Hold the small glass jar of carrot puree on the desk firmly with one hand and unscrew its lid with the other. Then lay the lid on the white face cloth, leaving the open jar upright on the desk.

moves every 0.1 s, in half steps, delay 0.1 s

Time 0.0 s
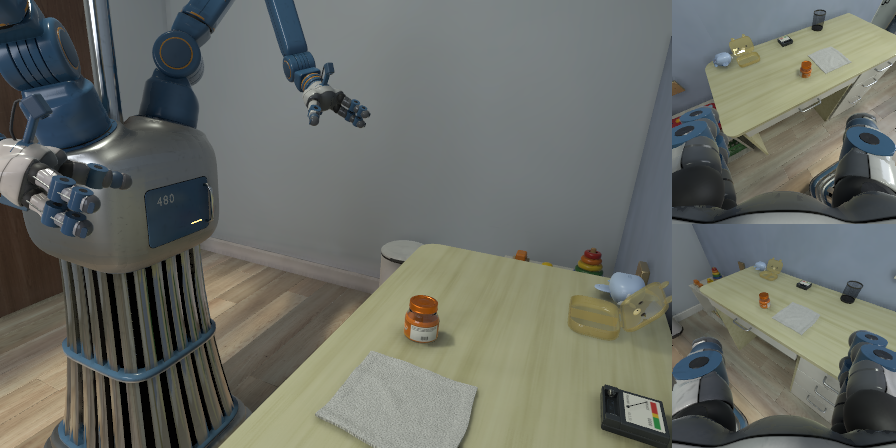C519 R429538384591538515515503401115t500428616i515570617m485570617e364448405 L500528533550552431419500442115t500572616i515429617m485429617e440430579

hold
R500502500 L500504500
R500512500e500512500 L500512500e500512500
R500524500e500526500 L500524500e497526500
R498536501e498536501 L498534501e497536500
R498544501e500544497 L498544501e503542500
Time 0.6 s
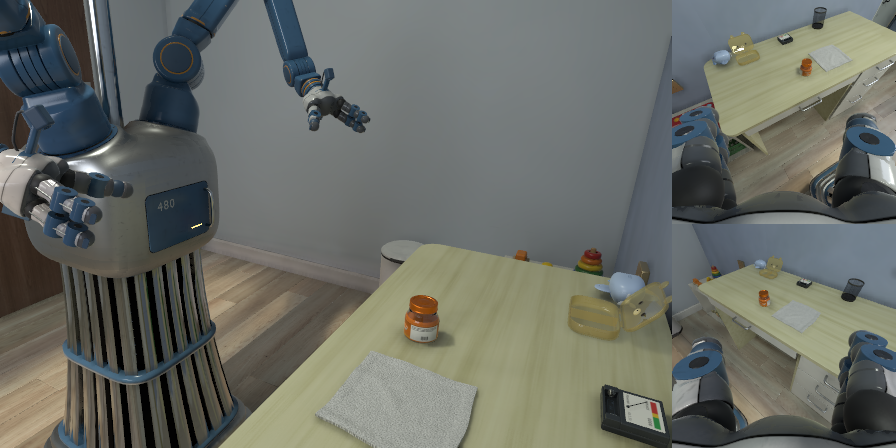C519 R429542384591538515515503401115t500428616i515570617m485570617e364451405 L500532533550552431419500442115t500572616i515429617m485429617e440433579

R500550500e502548496 L500550500e508548501
R500548500e502548496 L500548500e506546501
R500542500e502542499 L500542500e503542500
R498540501e500540500 L497540500e502540499
R500538500e498538501 L500538500e497538500
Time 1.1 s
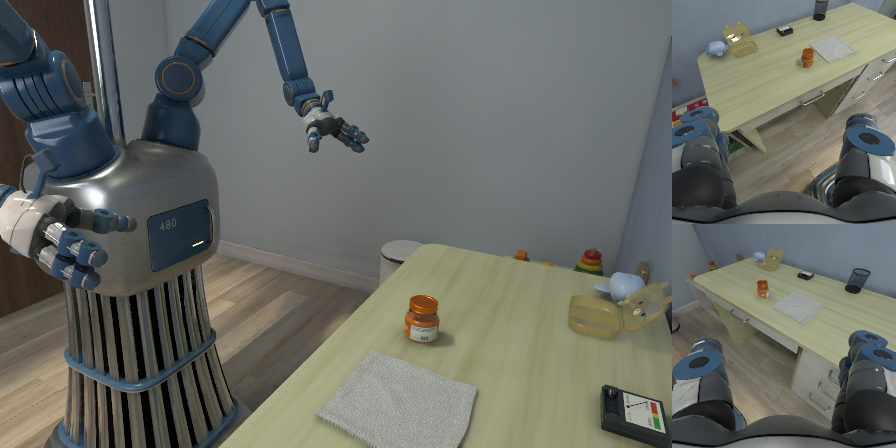C519 R429555384591538515515503401115t500428616i515570617m485570617e365463404 L500545533550552431419500442115t500572616i515429617m485429617e442445579

R500542500e500542500 L500542500e500542500
R500542500e500542500 L500542500e500542500
R500540500e500542500 L500540500e500542500
R500538500e498540501 L500538500e498540501
R498536501e500538503 L498538501e497538500
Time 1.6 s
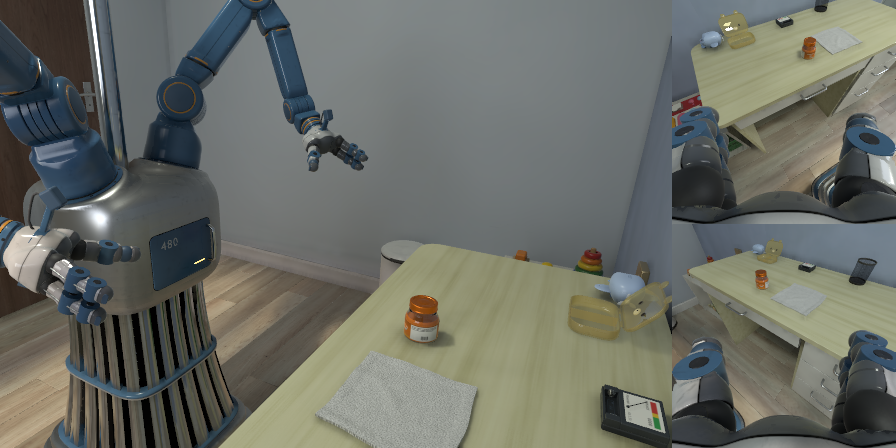C519 R429567384591538515515503401115t500428616i515570617m485570617e365475404 L500556533550552431419500442115t500572616i515429617m485429617e442457579

R498540501e500540500 L498540501e500540500
R500540500e500540500 L500538500e500540500
R500538500e500540500 L500538500e498540501
R500534500e500536503 L500536500e496538501
R500528500e498532507 L498528501e489534498
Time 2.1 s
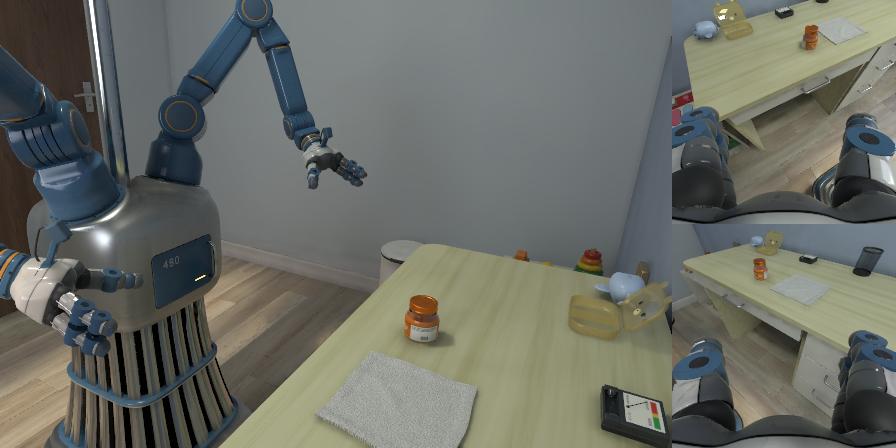C519 R429577384591538515515503401115t500428616i515570617m485570617e365486404 L500567533550552431419500442115t500572616i515429617m485429617e441468580

R500516500e499520506 L498516501e490520497
hold
hold
hold
hold
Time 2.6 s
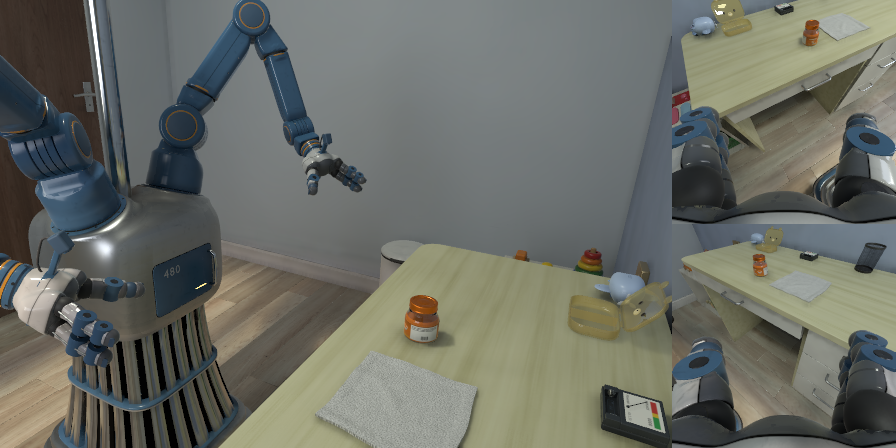C519 R429580384591538515515503401115t500428616i515570617m485570617e364490405 L500570533550552431419500442115t500572616i515429617m485429617e440472579

hold
R511500504498504511500t500503500i500496500m500496500 L516508478499498498500t500497500i500505500m500505500
R524498509497510520500t500510500i500490500m500490500 L530516454498496497500t500490500i500510500m500510500
R538498514496514528500t500512500i500489500m500489500 L534524429496494495500t500488500i500512500m500512500
R545498516497514532500t500511499i500490499m500490499 L527528409495492494500t500489499i500511499m500511499
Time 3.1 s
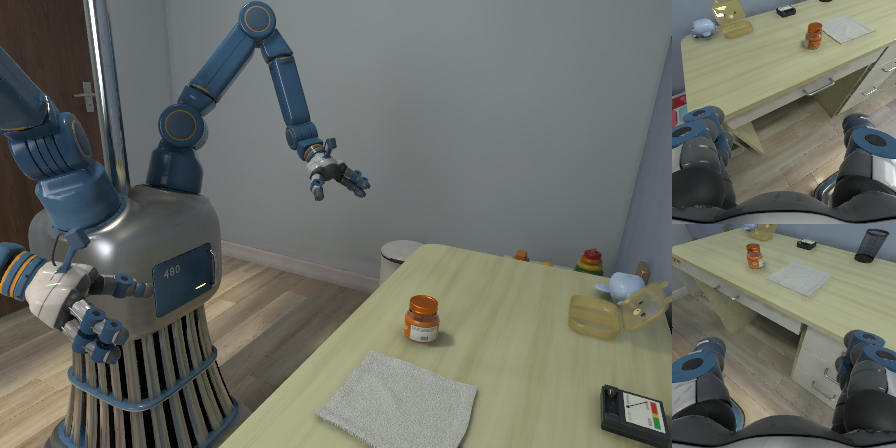C519 R432580385588547510510503401107t500434617i515564618m485564618e366487408 L505572527552551431420501440107t500566617i515436618m485436618e444474578

R546496518498516534500t500510499i500490499m500490499 L514530399495492494500t500496500i500501500m500501500
R546496518499516536500t500511500i500489500m500489500 L507528397495492494500t500490501i500508501m500508501
R546496518501516534500t500512500i500488500m500488500 L497528397495490494500t500497500i500503500m500503500
R546498518501514534500t500512500i500488500m500488500 L492528398494490492500t500493500i500506500m500506500
R544498514501514532500t500505500i500496500m500496500 L495526404494490492500t500501499i500499499m500499499
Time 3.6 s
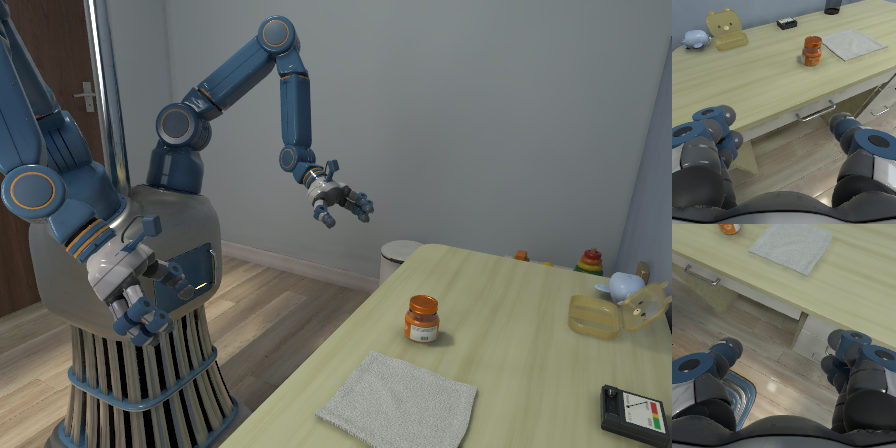C519 R445579391569572498495503400075t500450616i515548618m485548618e372477418 L507580499560544433425502434087t500555617i515446618m485446618e461484565

R542498513502514529500t500501500i500499500m500499500 L503524412494490492500t500496500i500503500m500503500
R541498514502514529500t500501500i500499500m500499500 L510524414494490492500t500502500i500499500m500499500e531544419
R544498514503514530500t500510498i500492499m500492499e598492569 L513528412492490493500e526550415
R545498516506516531500t500503500i500496500m500496500 L518530408492490493500
R546500518507516532500t500508499i500493499m500493499 L523530405493488490500
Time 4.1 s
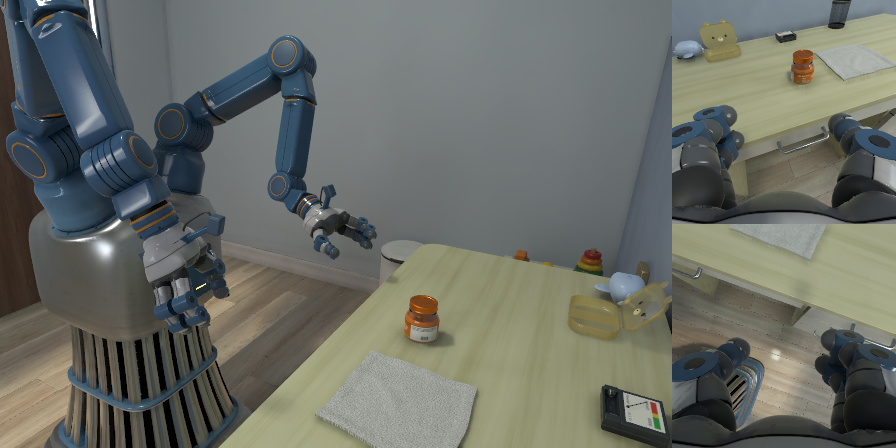C519 R457579394545589493481502402061t500458616i515542617m485542617e390474431 L509588474569536437432503427086t500555616i515446618m485446618e471497543

R549498518508516534500t500498500i500501500m500501500 L525532403492486489500
R548498516508518534500t500498500i500501500m500501500 L529534403489484488500
R548500516508518534500 L533534405488482487500
R548502516510516533500 L541534409486480485500
R542502516510514530500 L543532424486480485500
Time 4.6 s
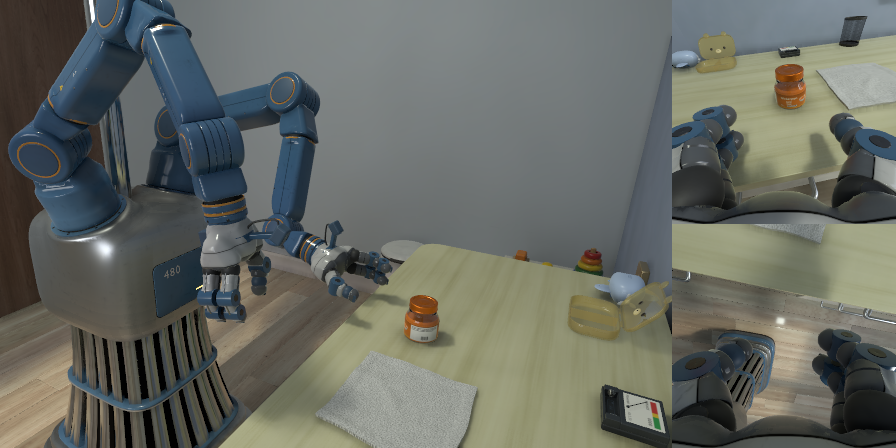C519 R471579399514599496466501406060t500458616i515541617m485541617e417483450 L518597447581522445444502417087t500555616i515446618m485446618e474517519

R532502513509514521500 L537524449488484487500
R520502510505512514500 L525512473492488489500
L514502492
R500500500
hold
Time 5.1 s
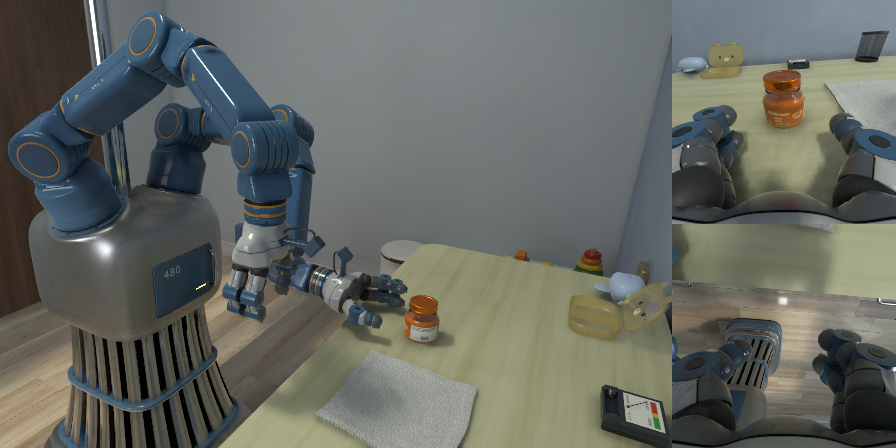C519 R477579401499600500457500410061t500457616i515541617m485541617e428494453 L525602437588510454453500412087t500555616i515446618m485446618e472534508

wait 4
L498498501
hold
hold
R514496509500492500500 L515502493t500499500i500501500m500501500
R529496518500490500500 L531506484t500496500i500504500m500504500
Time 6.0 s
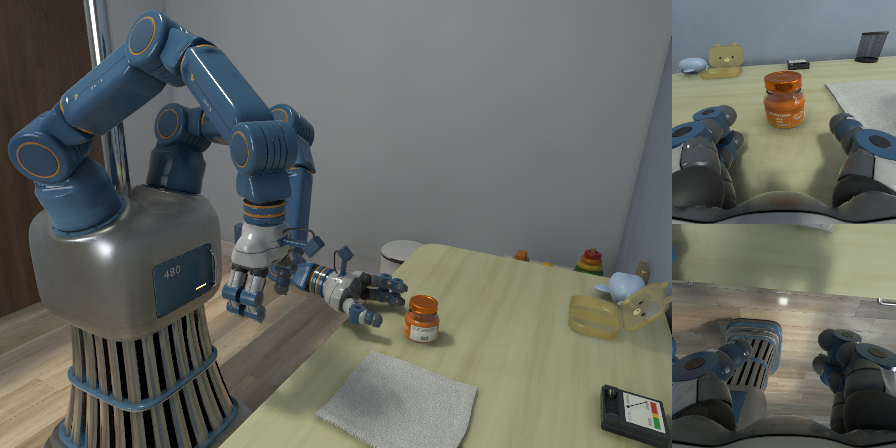C519 R477579401500600500458500409061t500457616i515541617m485541617e428494452 L525602437588510453453500412087t500555616i515446618m485446618e472534508

R542496529500506500500 L541510479
R551494534500526500500 L543510477
R553496537500536500500 L538504481t500496500i500504500m500504500
R552498536500538500500 L532504483498502501500i500504500m500504500
R552500536499538498500 L525502486t500496500
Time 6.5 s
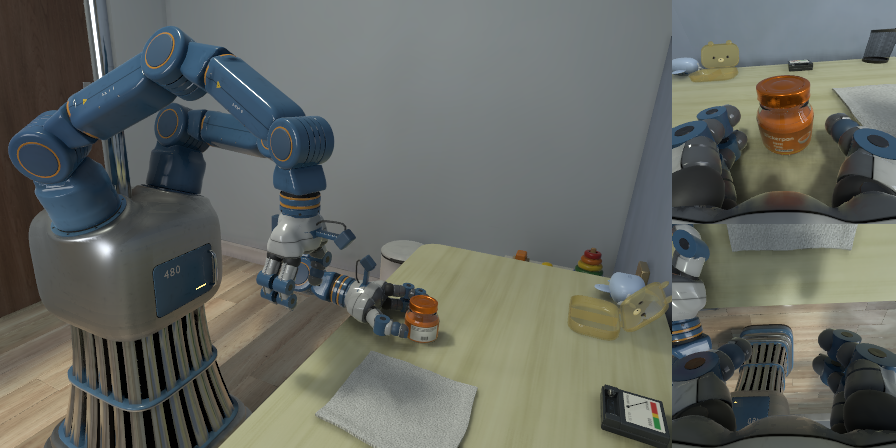C519 R490578410499600500444500417061t500457616i515541617m485541617e432500456 L537604432588510453453500412078t500551616i515451618m485451618e471540506

R554504534499536498500 L517502492t500496500i500504500m500504500
R554506534500536500500 L508500497t500496500i500504500m500504500
R551510534500538500500 Lt500496500i500504500m500504500
R551514534502538499500 Lt500496500i500505500m500505500
R550516532502536499500 Lt500496500i500505500m500505500
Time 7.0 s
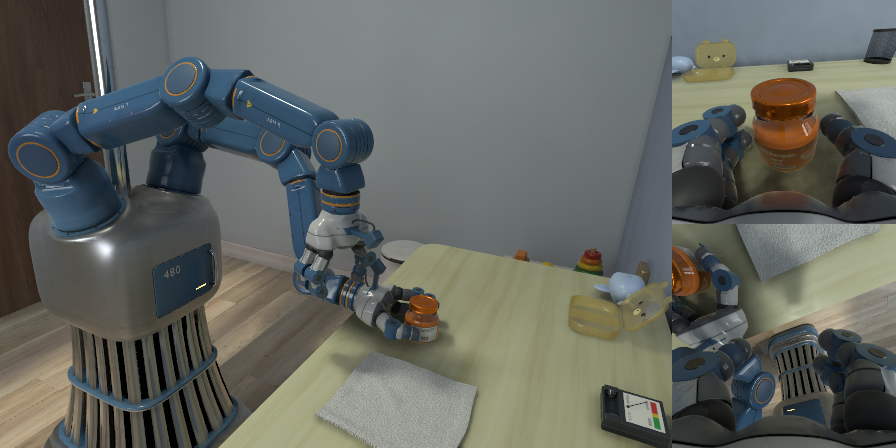C519 R505580419500600500418500442061t500457616i515541617m485541617e438512458 L540605430587510453453499412068t500546616i515456618m485456618e471543505

R541516527500532500500 Lt500495500i500505500m500505500
R526512518499524498500 Lt500495500i500505500m500505500
R514506509499514498500 Lt500495500i500505500m500505500
R505500504 Lt500500499i500506499m500506499
Li500506499m500501499
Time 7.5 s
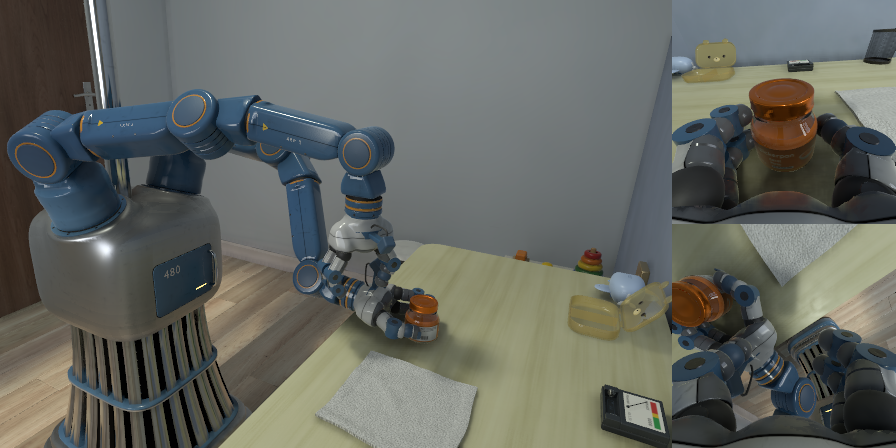C519 R513583424500600500408500462061t500457616i515541617m485541617e441525455 L540605430587510453452499412057t500541617i515462618m485461618e471543505

Lt500499499i500501499
Lt500488498i500506499m500507499
Lt500479494i500512496m500514496
R498498501502508499500 L499492498t500474490i500518494m500520494
R498498501500522500500 L497484500i500519494
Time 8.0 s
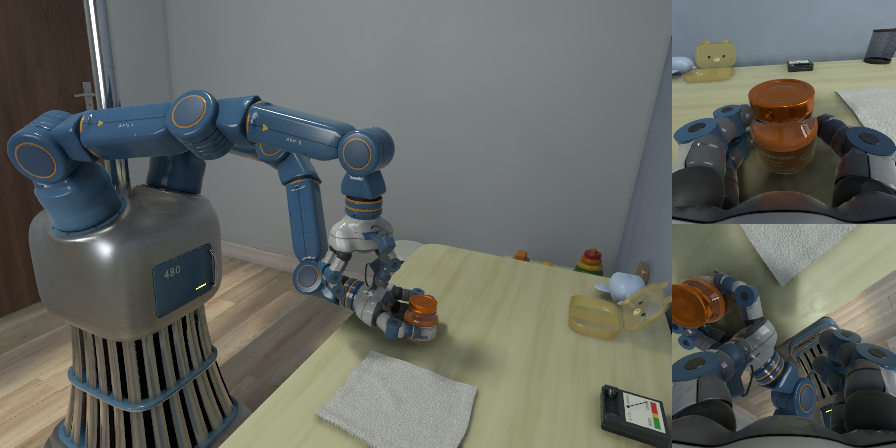C519 R513583424500600500407500462061t500457616i515541617m485541617e441525454 L540605430588510453453499412053t500539616i515464617m484462617e471543505

R500498500500528500500 L483480498m501521494
R499500498500524500500 L461486495t500477491
R497500500500518500500 L441492492
R498500501500516500500 L429496489
R500498500500518500500 L425496487
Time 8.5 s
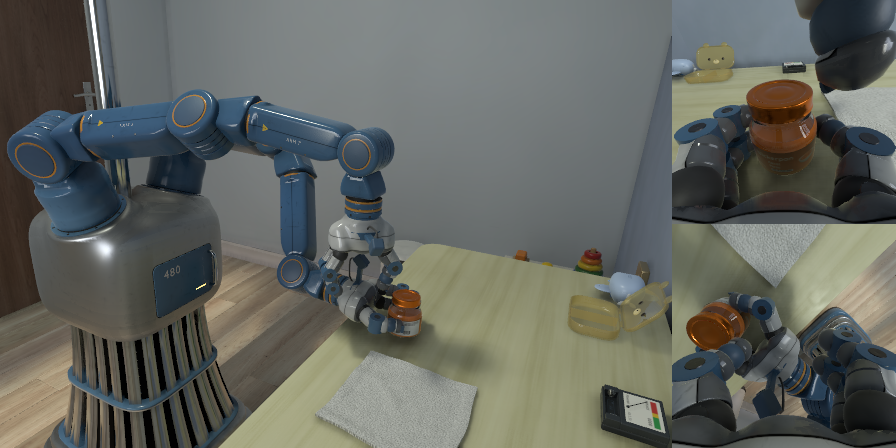C519 R512583424500600500401500483061t500457616i515541617m485541617e441525454 L530602429587510453452499412052t500538615i515464617m484463617e470538505

R499498498500520500500 L425498487
R498498501500518500500 L430500488e483490478
R500498503500518500500 L441504492e483496478
R498500501500518500500 L458508494
R499500498500518500500 L480514497
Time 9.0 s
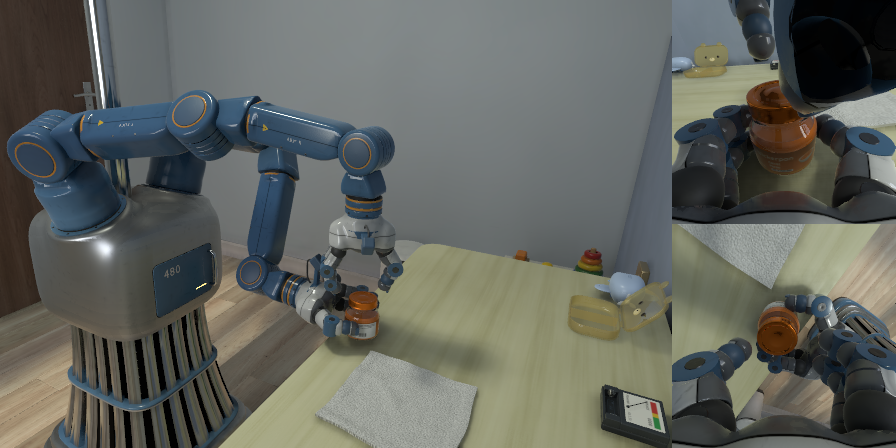C519 R512583424500600500400500501061t500457616i515541617m485541617e441525454 L512602426587510453452499412052t500538615i515464617m484463617e466535499

R500496500500520500500 L496514498
R498500501500520500500 L500512500
R498500501500516500500 L501508502
R500498500500512500500 L500510503501500502500
R500500500500508500500 L500510503
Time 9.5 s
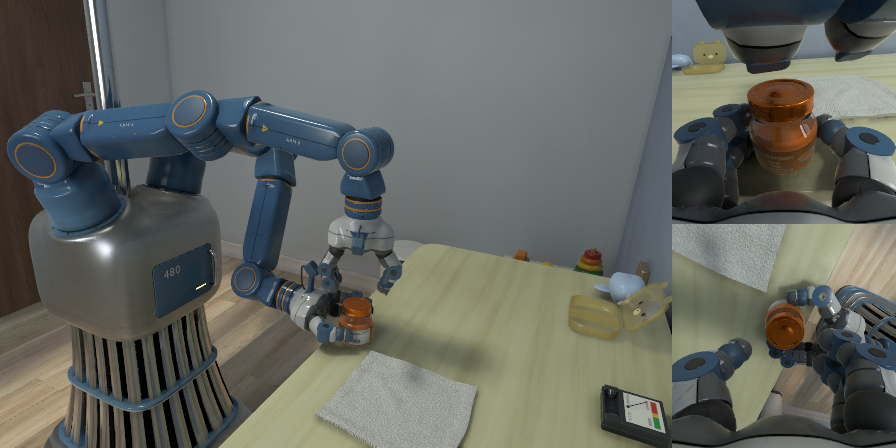C519 R512583424500600500402500517061t500457616i515541617m485541617e441526454 L511605425588510453452499412052t500538615i516465617m485462617e465538498

hold
hold
hold
R502514499500502500500t500503500i500497500m500497500
R502530499t500505500i500495500m500495500
R500538497500504500500
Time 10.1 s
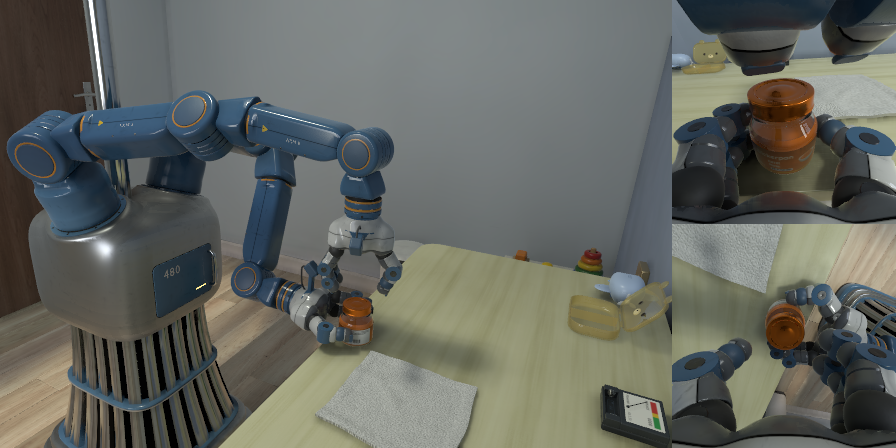C519 R512584424500600500402500520060t500458616i515541617m485541617e441526454 L511605425588510453453499412052t500538615i516465617m486462617e465538498

R500538497t500505500i500495500m500495500 Li498519493m500521493
R502530499500502500500t500505500i500495500m500495500
R503518500500502500500t500505500i500495500m500495500
R500508500t500505500i500495500m500495500
R500504500t500504500i500495500m500501500
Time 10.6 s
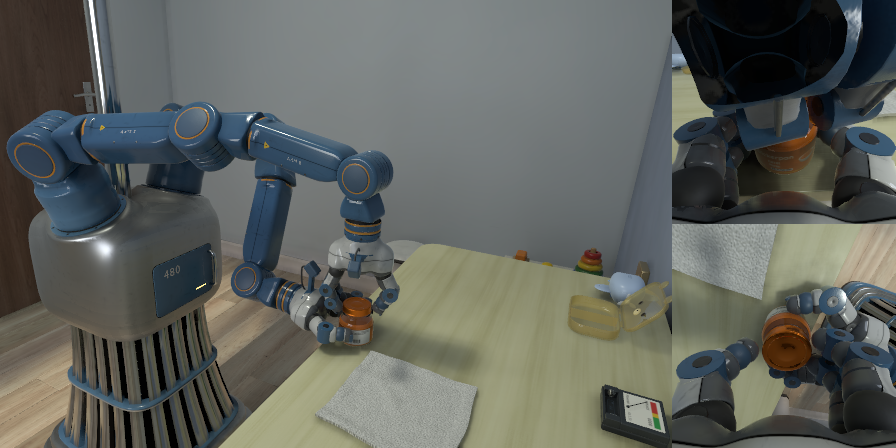C519 R513593424500600500403500523047t500465616i515534617m485535617e442531454 L511605425588510453453499412052t500538615i516465617m486462617e465538498

Rt500499500i500495500
Rt500504499i500497499m500496499
Rt500513495i500490496m500487496
Rt500521490i500484493m500481493
Rt500522489i499482492m500481493
Rm501481493
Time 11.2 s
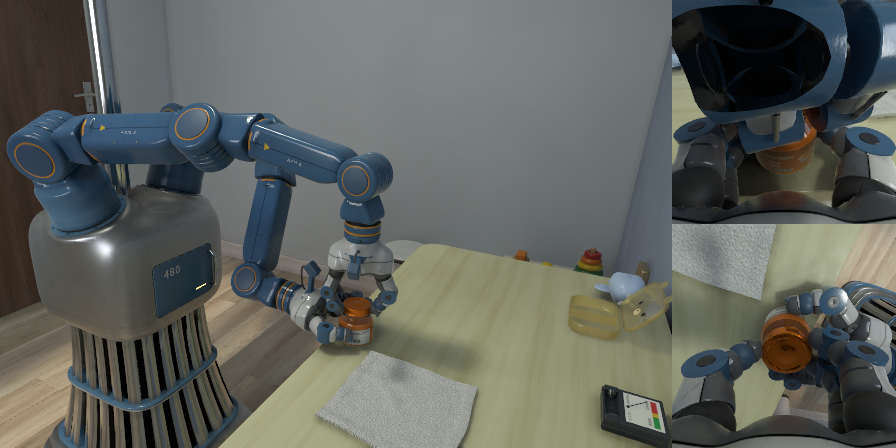C519 R513593424500600500403500523040t500469615i516530617m484533617e442531454 L511605425588510453453499412052t500538615i516465617m486462617e465538498

Rm502481493 Li497519494m499521493
Rt500520490i498483493
R500500500500498500500
R501502502500488500500
R501502502500476500500
R500504503500470500500
R501506504500468500500i497483493m505482493
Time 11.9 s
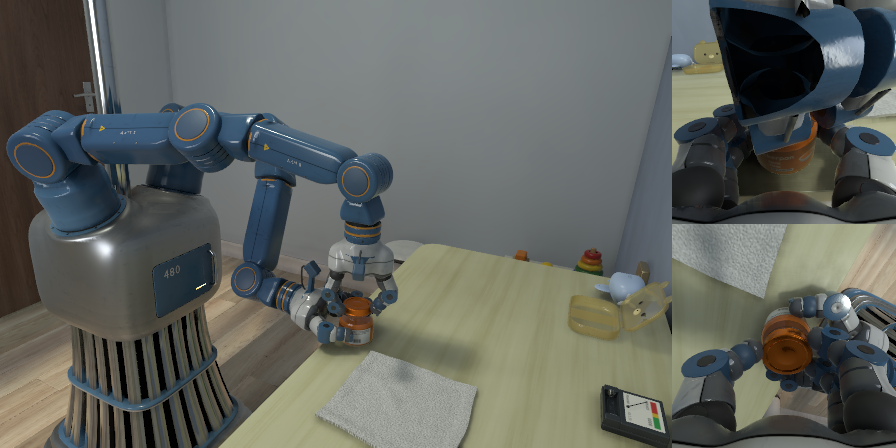C519 R513593424500600500401500512038t500469615i517529616m481532617e442531454 L511605426588510453453499412052t500538615i516465617m485463617e465538498

R501508504500468500500m508483493
R501510504500468500500
Rm511484494
R500508503501490502500
Rm513486495
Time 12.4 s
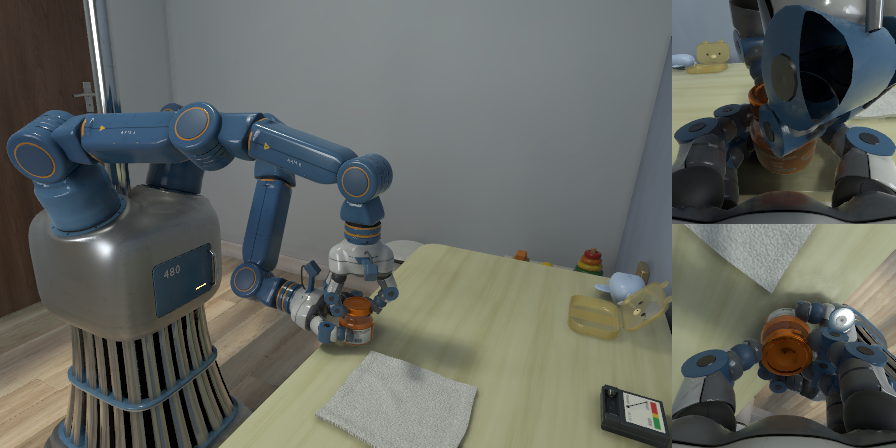C519 R513594424500600500400500490038t500469615i514530616m479529616e442530454 L511605426588510454454500411052t500539616i516465617m485463617e465538498

hold
R500508500500496500500
R500510500500486500500
R500512500500474500500i497482493m514486494
R502512499502470499500
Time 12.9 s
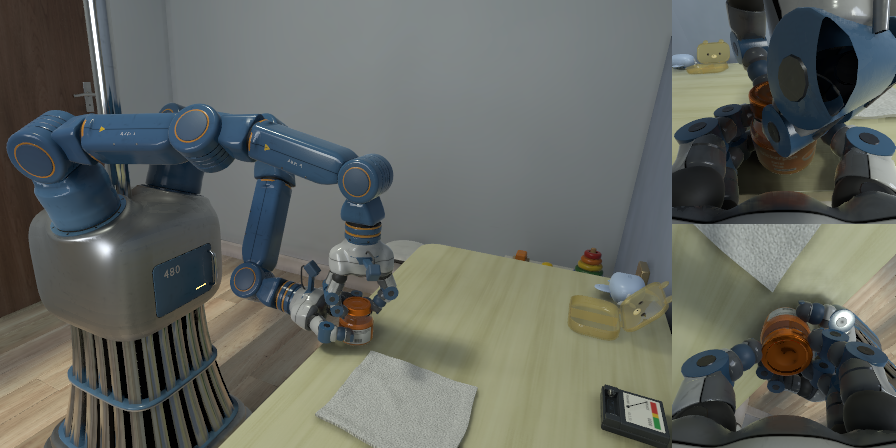C519 R513594425500600500401500484038t500469615i514531616m479529616e442531454 L511605426588510454454500411052t500539616i516466616m485464616e465538498

R502514499502470499500
Rm517487495 Li497516495m500518495
R502514499500490500500
hold
Ri501480492m520488494
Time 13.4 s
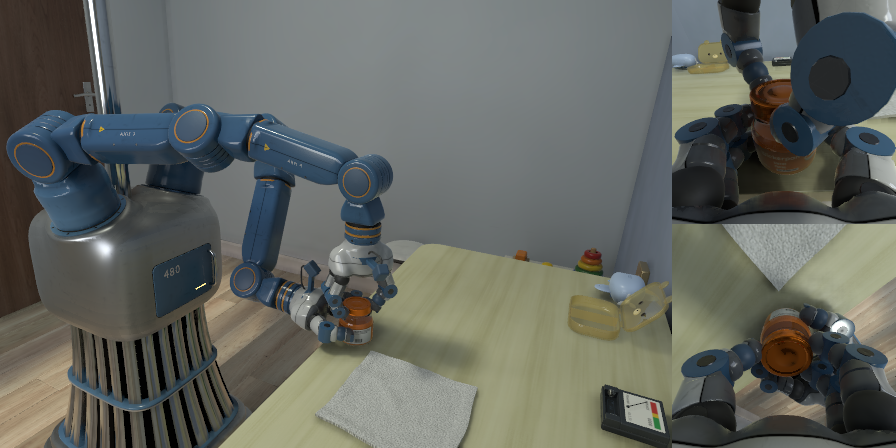C519 R513594425500600499404500471038t500469614i512532616m477528615e442531454 L511605426589510455455500411051t500539616i516466616m485465616e465538498

R502514499502492499500
R502514499502482499500
R503516498502472499500
R503518498503466500500i499480493m522488494
R500516497501468502500
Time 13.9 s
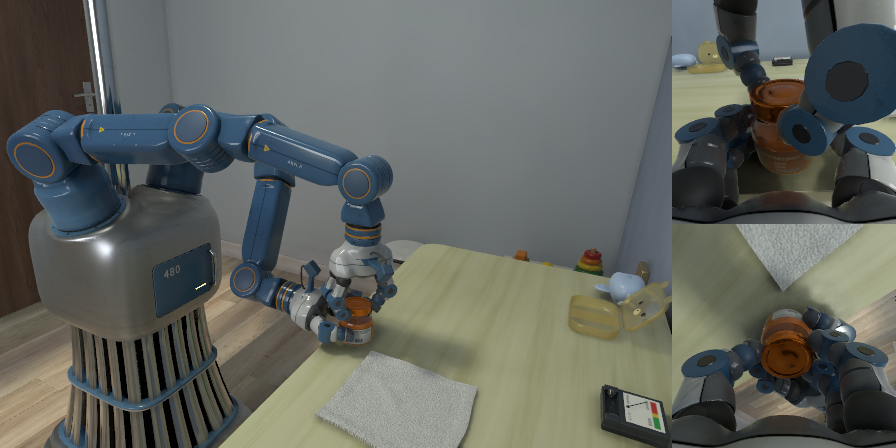C519 R513595425500600500408500460037t500470614i514531616m477529615e442531454 L511605426589510455455500411051t500539616i516467616m485465616e465538497

R502516496500478500500t499519491i497481493m523486493
hold
Rt499519491i496480492m524488494
hold
R502516493500492500500t499519491i495480492m525488493
R502516493500482500500
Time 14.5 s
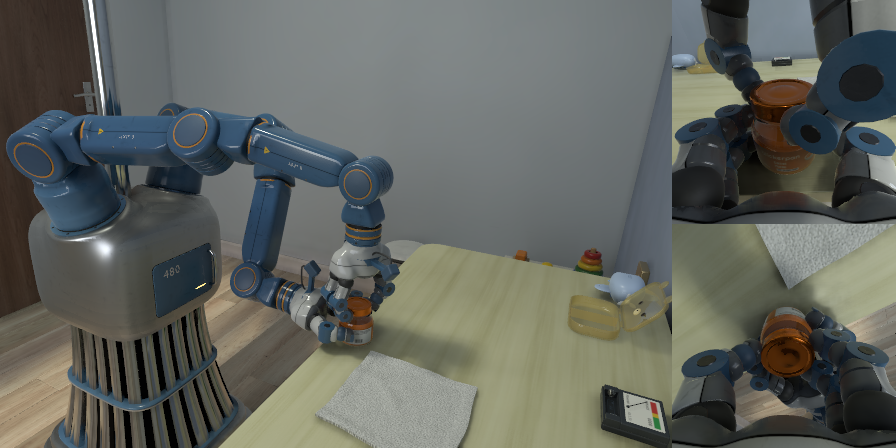C519 R513595425500600500413500451037t500470614i515532617m478528615e442533453 L511605426589510455455500411051t500539616i515467616m485465616e465539497

R504516492500474497500
R505518494500470497500t499519491m527489492
R504518495502468499500
R505518496503476500500i502481493m507487495
Lt500474489m500515496
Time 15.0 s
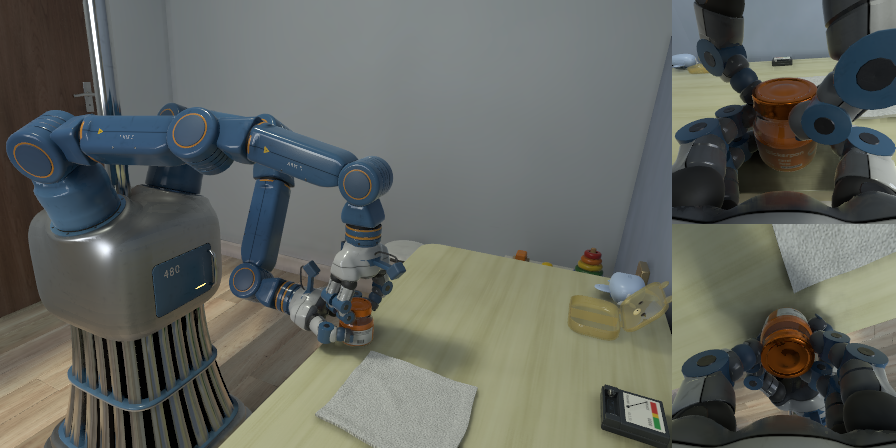C519 R513595424500600500423500436037t500470614i512532617m476527615e442533452 L511605426589510455455500411051t500540616i515467616m485466616e465539497

hold
R500516497500494500500m513488497
hold
Ri501480493m515489497
R499516498501492502500
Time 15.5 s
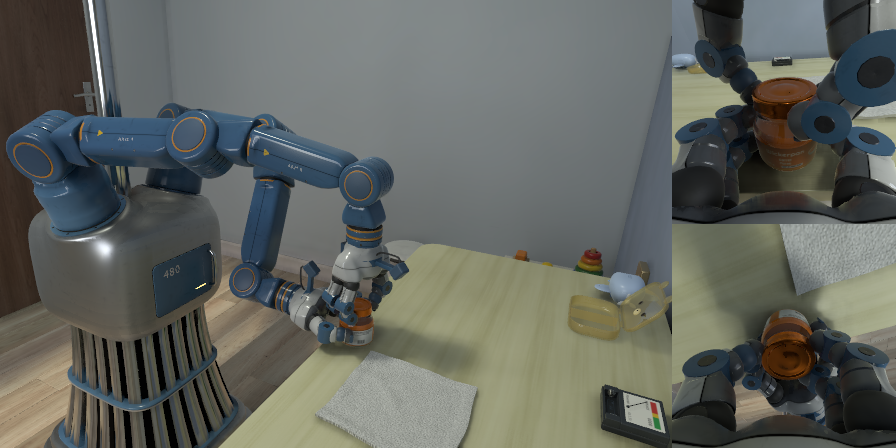C519 R514595424500600500425500434035t500471614i514532617m473526614e442534452 L511605426589510455455500411051t500540616i515467616m485466616e465539497

R502518499501482502500
R502518499500470500500i500480492m516489496
R502518499500464500500 L500510497
R501518502501462502500i503479492m521489497
Ri499482492m523488496
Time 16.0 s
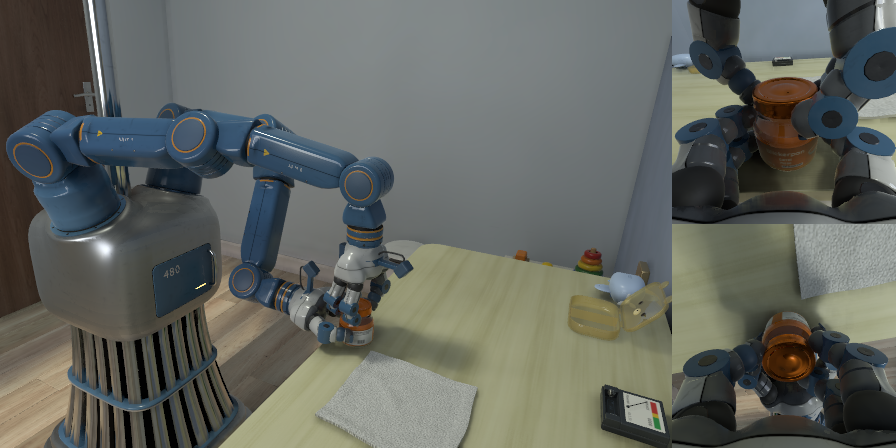C519 R514595424501600499436500424033t500472613i514531617m469526613e442534451 L510605426589510456455499410051t500540616i515467615m485466616e465539497

R496516501502486503500i498484493m524486495
hold
Ri497484493m525485494
Rt500512495i498488496m518486496
R496508501t500504499i499495499m504495499
R496502501t500499500i501500500m500501500
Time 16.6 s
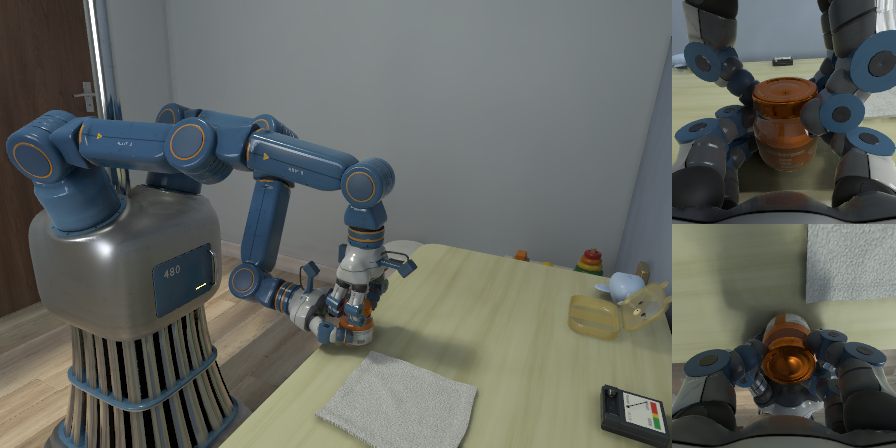C519 R514595424501600500443501418033t500473613i514530616m469528614e441536450 L510605426589510456455499410051t500540616i515467615m485466616e465539497

R497502502t500499500i500501500 Li498514497m498515497
R495502504t500498500i500501500m500502500
Rt500498500i500502500m500502500
R495498504t500493501i500506500m502506501
R491476504t500487502i501509500m509510502e501460527 Li497516495m498517495
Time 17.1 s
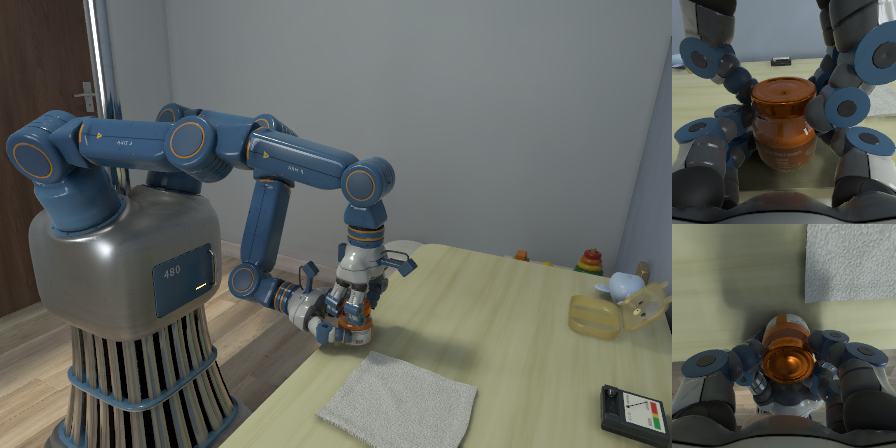C519 R514595424501600500444501417038t500471613i514532617m469531615e441535450 L510605426589510455454499411051t500539616i516466616m485465617e465538497

R484454505501504502500t500485502i501507500m514511502e502434539
R491460502497540500500t500488502i501505500m509507501e499452526
R496488498498576501500t500496501m507503501e500490507
R500500497500594500500m504500500
R500502500500598500500t500502500
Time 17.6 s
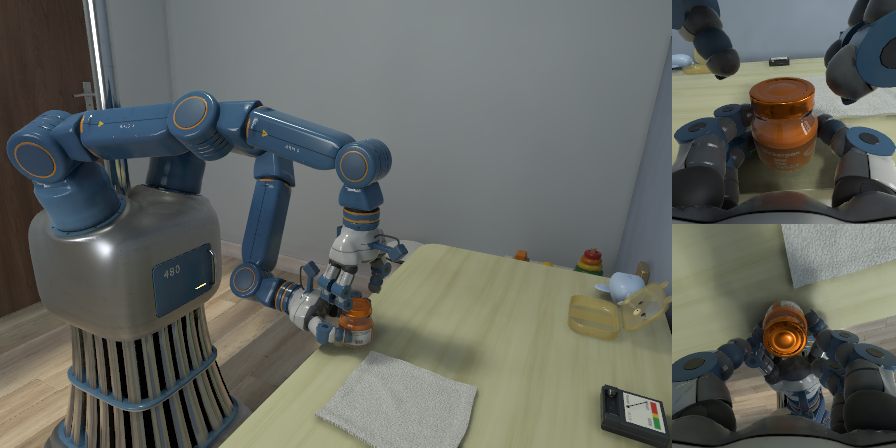C519 R512588424500600500422500437061t500456616i515540617m481541617e442526455 L510605425588510453453500412051t500538615i516466617m485464617e465538498

R501500502500598500500m502500500
R503500500500590500500
R500502500500556500500
R500502500500520500500
hold
